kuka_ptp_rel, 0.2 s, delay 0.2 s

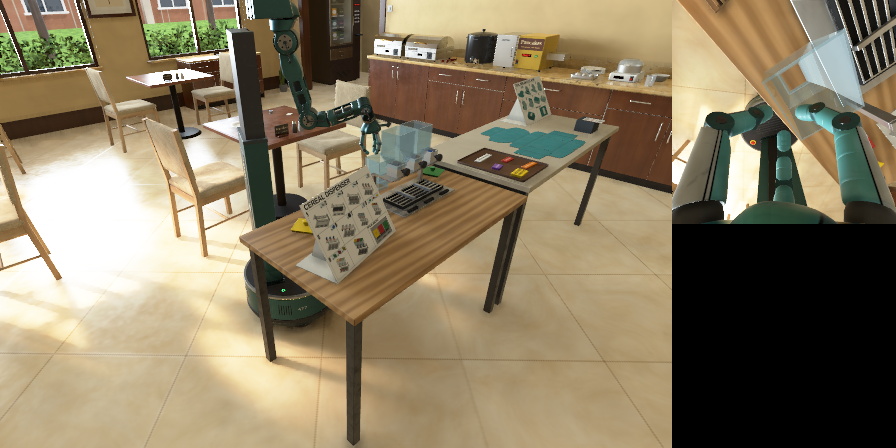R joints 20 7 102 31 -89 113, 454 -98 921, 5 -14 -99, -66 -75 7, 32, tips 0 -24 153, 21 12 152, -21 12 153. Torso joints 798. Base. Camera -320 -1831 1613, 27 82 -51, 95 -32 -2

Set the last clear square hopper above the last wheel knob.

PTP_REL {A1 0.06, A2 -0.23, A3 -3.41, A4 0.21, A5 3.12, A6 -1.87}
GRIP(16.9)
SET_thumb({thumb_x 0.0, thumb_y 2.5, thumb_z -0.5})
SET_index({index_x -3.4, index_y -2.0, index_z 0.0})
SET_middle({middle_x 3.4, middle_y -1.6, middle_z 0.4})
